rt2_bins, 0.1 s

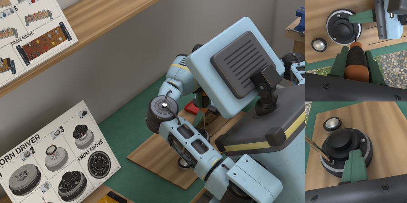R 489 -89 68, 0 85 -53, 100 1 1, 0. L 443 -85 202, 1 0 -100, -45 -89 -1, 29. Base. Camera -456 1145 1360, 55 -58 -60, -76 -64 -7

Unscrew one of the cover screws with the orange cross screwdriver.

0 128 128 128 128 128 128 255 127 128 128 128 128 173 255 128 128 128
